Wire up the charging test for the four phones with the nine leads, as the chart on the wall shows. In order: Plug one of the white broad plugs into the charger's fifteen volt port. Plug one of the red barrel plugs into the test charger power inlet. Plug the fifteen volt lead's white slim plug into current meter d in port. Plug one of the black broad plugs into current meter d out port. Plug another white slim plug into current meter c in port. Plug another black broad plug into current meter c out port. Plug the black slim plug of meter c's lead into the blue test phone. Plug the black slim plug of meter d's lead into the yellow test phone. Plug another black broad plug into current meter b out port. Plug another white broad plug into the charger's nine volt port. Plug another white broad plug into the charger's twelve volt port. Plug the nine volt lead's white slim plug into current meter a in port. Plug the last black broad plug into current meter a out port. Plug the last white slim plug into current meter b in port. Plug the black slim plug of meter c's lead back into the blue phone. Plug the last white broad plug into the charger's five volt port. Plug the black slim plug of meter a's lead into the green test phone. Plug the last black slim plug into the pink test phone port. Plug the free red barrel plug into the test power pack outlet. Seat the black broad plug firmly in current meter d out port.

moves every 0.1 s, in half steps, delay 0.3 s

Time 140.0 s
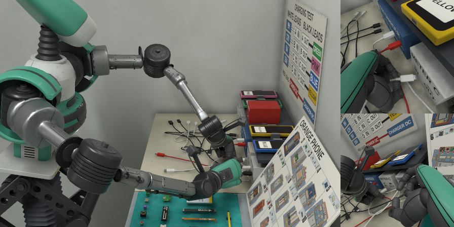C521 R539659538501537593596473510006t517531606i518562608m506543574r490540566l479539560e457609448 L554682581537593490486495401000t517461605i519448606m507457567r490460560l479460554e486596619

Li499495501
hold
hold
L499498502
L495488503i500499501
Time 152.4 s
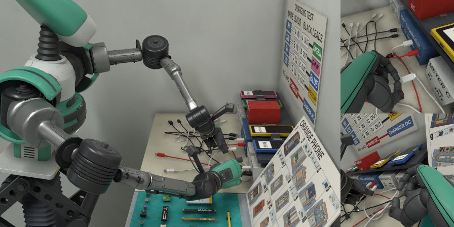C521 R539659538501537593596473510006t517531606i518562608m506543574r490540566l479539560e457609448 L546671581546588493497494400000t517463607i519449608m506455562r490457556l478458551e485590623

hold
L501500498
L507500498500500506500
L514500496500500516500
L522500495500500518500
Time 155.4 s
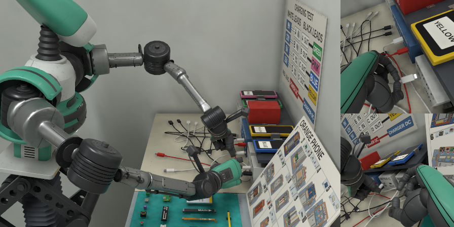C521 R539659538501537593596473510006t517531606i518562608m506543574r490540566l479539560e457609448 L552673580536593493498493400000t516462607i520449608m506454561r490457555l478457550e486593617

R513440472494500498500 L493492505487498536500
R516452466494500498500 L495492506487498536500
R516472466493500499500 L496496505491500529500
R514488475 L499498502494500516500
L499498502498500506500
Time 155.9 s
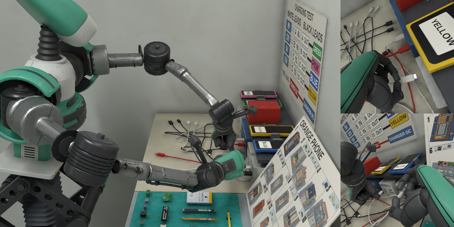C521 R541649535501539592596472510006t517531606i518562608m506543574r490540566l479539560e456602445 L550673581517598487502487401000t516462607i520449608m506454563r490457555l478458551e486594617

hold
hold
hold
hold
R486480501 L501498498489500504500
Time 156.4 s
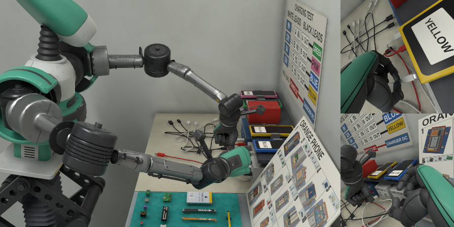C521 R543646530501542591596473511006t517531606i518562608m506543574r490540566l479539560e456597445 L549672581503598483504483402000t517462607i520449608m506454563r490457555l478458551e487595616

R469462502 L503498500479498506500
R458470506503502508500 L500498503476498506500
R461496512507506519500 L499500502480498504500
R494530513514514530500 L502500501487500502500
R529556512517518538500
R539556510515516534500
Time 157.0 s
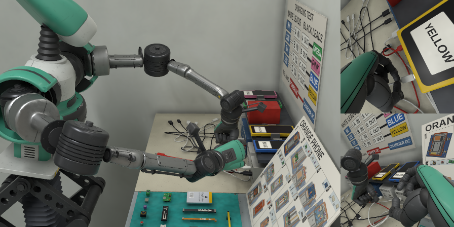C521 R538641530501541591596475510006t517531606i518562608m506543574r490540566l479539560e452595441 L550672581500596472505472404000t517462607i520449608m506454563r490457555l478458551e486596620

R530540508512512523500e526514525
R515520505508508512500
hold
hold
L498498499
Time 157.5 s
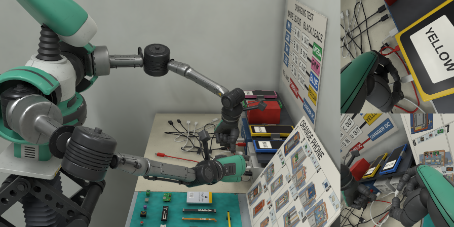C521 R543651533503530595600502496006t517531606i518562608m506543574r490540566l479539560e456600445 L550672581499594466506467406000t517462607i520449608m506454563r490457555l478458551e486596622

L500500500
L506500500500498500500
L510500501500496500500
L511498499
L508498499
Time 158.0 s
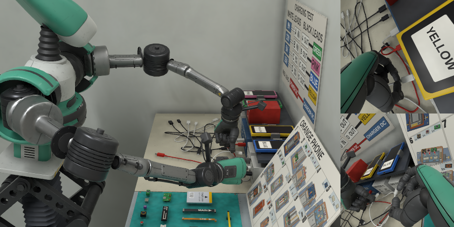C521 R543652533504528596600503495006t517531606i518562608m506543574r490540566l479539560e456601445 L550672581499594466506467406000t517462607i520449608m506454563r490457555l478458551e486596622

L507500498
L506500500
L506500500
L506498500500498500500
L507498498500494500500t502488493i502511492
